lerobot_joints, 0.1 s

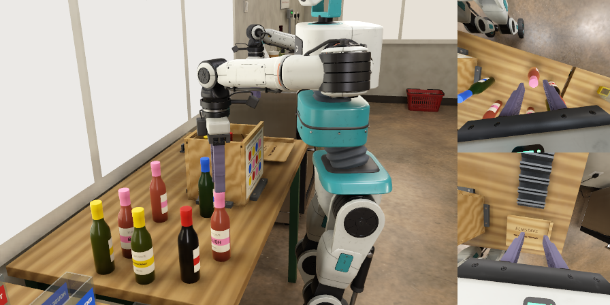R joints 122 107 -108 127 -89 106 37, 267 -453 242, 0 0 -100, -26 -97 0, 50. L joints 123 78 -125 120 -86 84 -130, 365 363 210, 0 0 -100, -18 98 0, 50. Torso joints 398. Base. Camera 284 1287 614, 6 -94 -34, -100 -5 -3
{"right_j1.pos": 122.3, "right_j2.pos": 107.0, "right_j3.pos": -108.0, "right_j4.pos": 127.4, "right_j5.pos": -89.1, "right_j6.pos": 105.7, "right_j7.pos": 37.0, "right_grip.pos": 39, "left_j1.pos": 123.2, "left_j2.pos": 78.0, "left_j3.pos": -125.3, "left_j4.pos": 120.4, "left_j5.pos": -85.6, "left_j6.pos": 84.3, "left_j7.pos": -129.8, "left_grip.pos": 39, "t1.pos": 397.7, "forward.pos": 0.0, "left.pos": 0.0, "turn_left.pos": 0.0}

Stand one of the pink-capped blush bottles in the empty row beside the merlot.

{"right_j1.pos": 122.3, "right_j2.pos": 107.0, "right_j3.pos": -108.0, "right_j4.pos": 127.4, "right_j5.pos": -89.1, "right_j6.pos": 105.7, "right_j7.pos": 37.0, "right_grip.pos": 39, "left_j1.pos": 121.4, "left_j2.pos": 78.0, "left_j3.pos": -125.9, "left_j4.pos": 120.6, "left_j5.pos": -87.1, "left_j6.pos": 82.4, "left_j7.pos": -129.5, "left_grip.pos": 31, "t1.pos": 397.7, "forward.pos": 0.0, "left.pos": 0.0, "turn_left.pos": 0.0}
